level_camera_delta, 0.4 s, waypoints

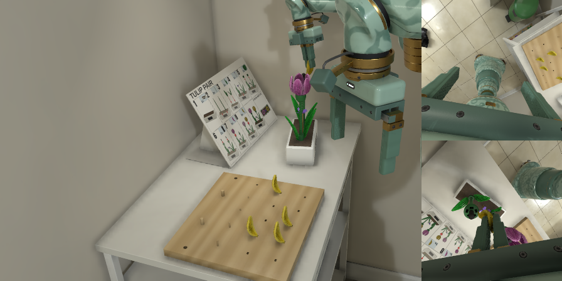R 290 502 1435, 14 97 -18, 60 -23 -77, 7. L 196 346 587, 0 100 0, -33 0 94, 110. Base. Camera 817, -5 47 88, 100 10 0

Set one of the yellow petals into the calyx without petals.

R500502504500500500498 L500500500
